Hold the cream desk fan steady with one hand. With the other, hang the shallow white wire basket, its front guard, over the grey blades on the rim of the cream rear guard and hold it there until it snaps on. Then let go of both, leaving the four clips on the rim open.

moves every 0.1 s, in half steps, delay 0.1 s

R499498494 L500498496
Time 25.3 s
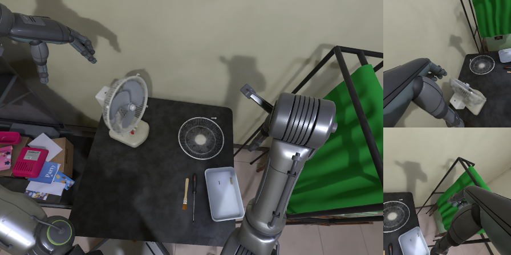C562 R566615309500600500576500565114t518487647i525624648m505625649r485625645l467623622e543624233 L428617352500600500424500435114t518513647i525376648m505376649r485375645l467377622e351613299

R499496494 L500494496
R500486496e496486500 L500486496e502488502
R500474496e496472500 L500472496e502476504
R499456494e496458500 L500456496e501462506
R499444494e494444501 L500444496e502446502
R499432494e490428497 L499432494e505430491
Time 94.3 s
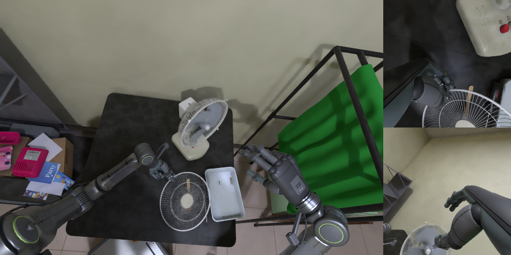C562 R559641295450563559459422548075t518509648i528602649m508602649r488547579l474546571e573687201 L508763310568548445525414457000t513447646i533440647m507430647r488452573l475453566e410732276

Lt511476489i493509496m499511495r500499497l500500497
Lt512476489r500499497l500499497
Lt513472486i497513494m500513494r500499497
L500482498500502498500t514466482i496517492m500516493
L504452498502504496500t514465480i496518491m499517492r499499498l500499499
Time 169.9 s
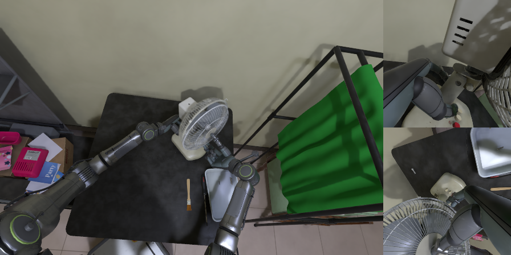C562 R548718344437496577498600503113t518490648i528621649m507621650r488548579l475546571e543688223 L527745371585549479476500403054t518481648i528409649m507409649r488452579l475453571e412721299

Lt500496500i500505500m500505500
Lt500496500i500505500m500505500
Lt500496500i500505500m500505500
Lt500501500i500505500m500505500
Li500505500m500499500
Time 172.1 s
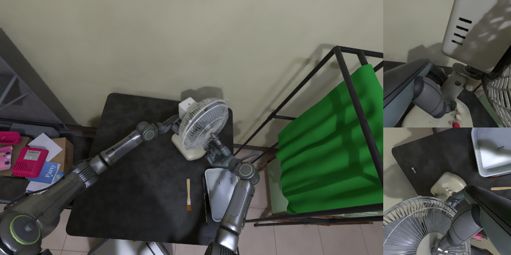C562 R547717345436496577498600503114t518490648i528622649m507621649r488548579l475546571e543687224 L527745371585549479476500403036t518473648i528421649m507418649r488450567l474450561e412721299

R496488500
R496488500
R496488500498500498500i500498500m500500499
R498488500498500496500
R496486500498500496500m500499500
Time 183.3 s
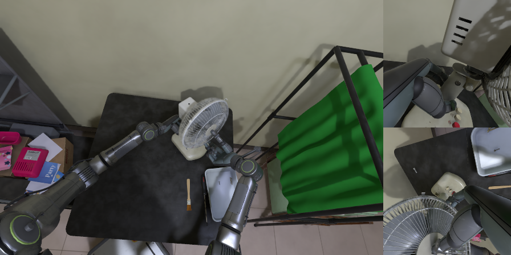C562 R548712345436501577501600500110t518494648i529622649m507621649r488548579l475546571e544684226 L527745371585549479476500403036t518473648i529422649m507417649r488449567l474450561e412721299

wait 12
R498498496t501501500
R500498496500500500500
R500500496
R500500496500500502500
R500500496i499499500
R502500496502500502500
hold
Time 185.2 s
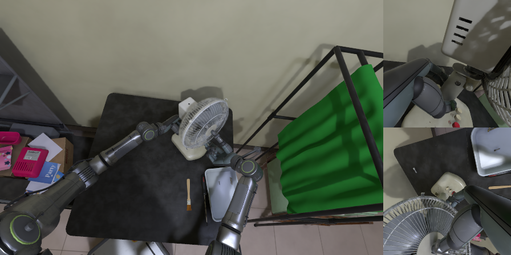C562 R548713345436500577500600500109t519494648i529622649m507621649r488548579l475546571e544684225 L527745371585549479476500403036t518473648i529422649m507417649r488449567l474450561e412721299

R501498494
Rt500499500i500498500
Rt499497500
Rt499496500i500498501
Ri500498501
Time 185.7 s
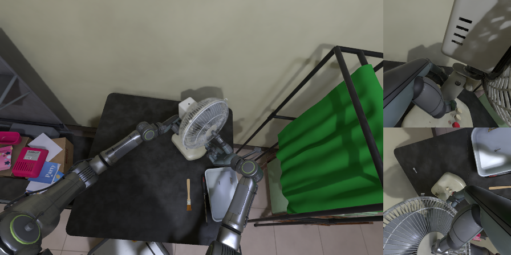C562 R548713345436499577500600501111t519493648i528622649m507622649r488548579l475546571e544685225 L527745371585549479476500403036t518473648i529422649m507417649r488449567l474450561e412721299

hold
Ri500497501
hold
hold
Lt504458484
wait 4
Ri500497500
R496494498500500500500
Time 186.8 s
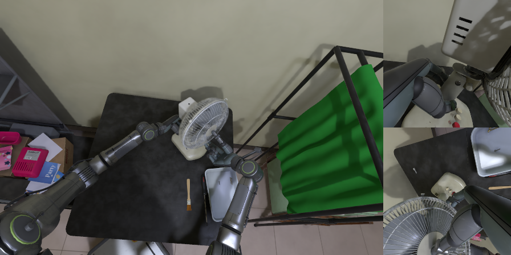C562 R548713345436499577500600500113t518490648i528621649m507622649r488548579l475546571e544685225 L527745371585549479476500403036t518473648i529422649m507417649r488449567l474450561e412721299

R496492498498500498500
hold
R498494498i500498501
hold
hold
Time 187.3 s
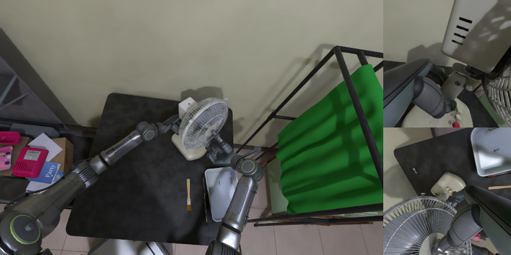C562 R548713345436501577500600499113t518490648i528621649m507622649r488548579l475546571e544684225 L527745371585549479476500403036t518473648i529422649m507417649r488449567l474450561e412721299

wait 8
Ri499499500
Ri499499501 Lt504457484i496521493
hold
hold
hold
hold
Ri500498500
Rt500501499
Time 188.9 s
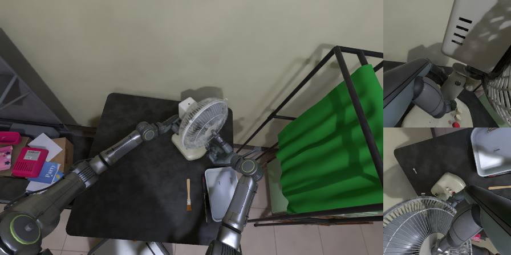C562 R548713345436501577501600499113t518490648i528621649m507622649r488548579l475546571e544684226 L527745371585549479476500403036t518473648i529421649m507417649r488449567l474450561e412721299

Rt500502500
Ri501498501
Rt500503501
Rt500504501
hold
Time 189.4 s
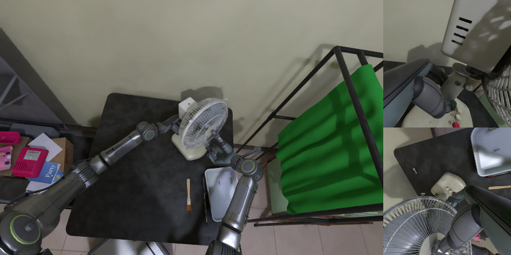C562 R548713345436501577500600499112t518491647i529621649m507622649r488548579l475546571e544684226 L527745371585549479476500403036t518473648i529421649m507417649r488449567l474450561e412721299

hold
R498496496t501502500i499498500
hold
hold
hold
hold
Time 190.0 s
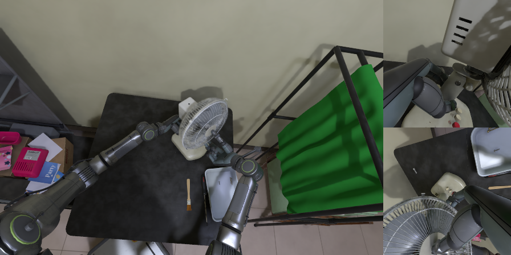C562 R548713345436501577500600499110t518494648i528621649m507622649r488548579l475546571e544684226 L527745371585549479476500403036t518473648i529421649m507417649r488449567l474450561e412721299

hold
R500498496m501499501
R502498498
R502498500
R504496502
Ri500498501m500499500
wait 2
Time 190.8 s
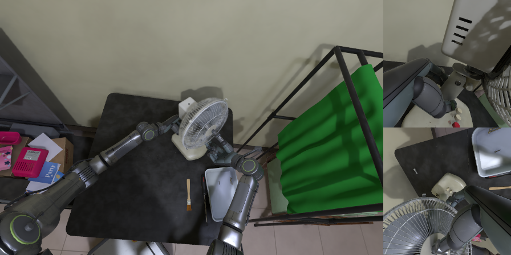C562 R549713346436501577500600499110t518494648i528621649m508622650r488548579l475546571e545682226 L527745371585549479476500403036t518473648i529421649m507417649r488449567l474450561e412721299

hold
Rm500499499
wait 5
Rm500499501
hold
hold
Ri500499500
hold
hold
hold
hold
Rm499499500
hold
hold
hold
hold
Rm500499500
hold
Rm501499500
hold
hold
R498498496
R497500494
R497504494
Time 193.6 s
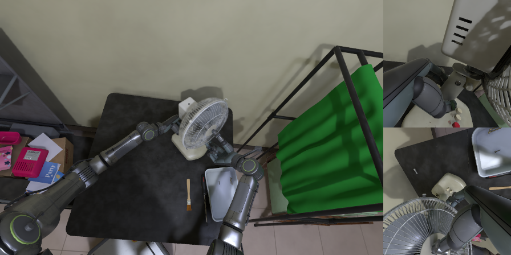C562 R549713346436501577500600499109t518494648i528621649m508621649r488548579l475546571e545682226 L527745371585549479476500403036t518473648i529421649m507417649r488449567l474450561e412721299

R499504494
hold
R500500496
R496498498
R494496501
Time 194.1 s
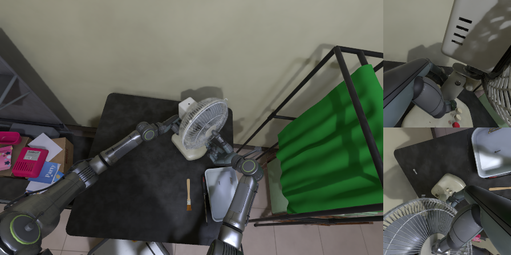C562 R549714346436501577500600499109t518494648i528621649m508621649r488548579l475546571e545682226 L527745371585549479476500403036t518473648i529421649m507417649r488449567l474450561e412721299

R494494501
R494492501498500502500m499500500
R494490501
R496490500498502502500
R496488500
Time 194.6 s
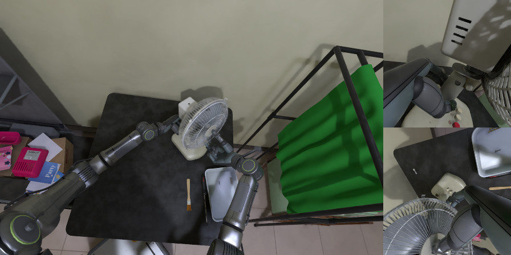C562 R549714346436501577500600499109t518494648i528621649m507622649r488548579l475546571e545682227 L527745371585549479476500403036t518473648i529421649m507417649r488449567l474450561e412721299

R496488500498502502500m500499500
R494488501
R492490503m501499500
R492492503
Rt502500501
